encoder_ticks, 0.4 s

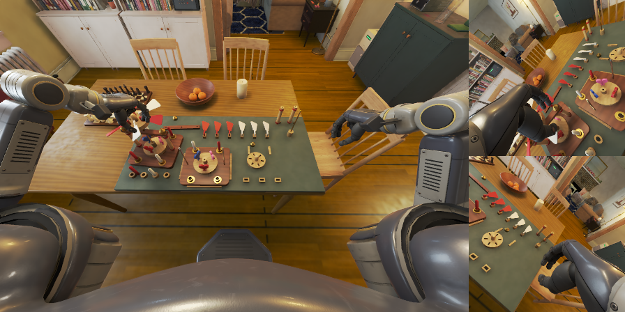R joints 79 56 -52 117 64 -98 5, 413 -337 318, 0 1 -100, 98 17 0, 17, tips 15 31 125, 24 63 125, 6 63 125, -10 40 66, -21 39 60. L joints 77 71 -66 104 78 -78 -6, 475 323 318, 4 2 -100, -90 43 -3, 38, tips 15 -21 125, 24 -73 125, 6 -74 125, -10 -40 66, -21 -40 59. Torso joints 615. Base. Head 0 58. Camera 102 0 712, 53 0 -85, 0 -100 0
2949,2684,1456,3382,2776,931,2105,17,15,31,125,24,63,125,6,63,125,-10,40,66,-21,39,60,2926,2861,1300,3235,2936,1158,1980,38,15,-21,125,24,-73,125,6,-74,125,-10,-40,66,-21,-40,59,615,0,0,2048,2047,2708

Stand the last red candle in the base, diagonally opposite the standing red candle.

2948,2684,1456,3382,2775,931,2105,17,15,31,125,24,62,125,6,63,125,-10,40,66,-21,39,59,3081,2833,1333,3204,3012,1103,1815,37,15,-21,125,24,-73,125,6,-74,125,-10,-40,66,-21,-40,59,615,0,0,2048,2048,2707
